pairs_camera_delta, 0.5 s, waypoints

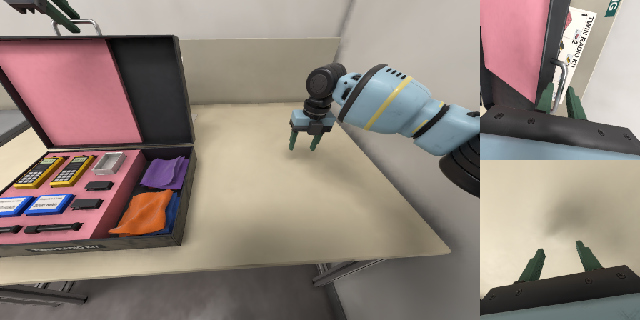R 209 -47 538, 0 71 71, 100 2 -2, 61. L -408 -338 387, -4 3 100, -5 -100 2, 25. Base. Head 0 45. Camera 421, 0 -71 -71

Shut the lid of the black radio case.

R: position x=+0 y=+0 z=+0 | L: position x=+0 y=+0 z=+5 rotation rx=+0.1 ry=+0.0 rz=+0.0 | base forward=+0 left=+0 turn_left=+0.0
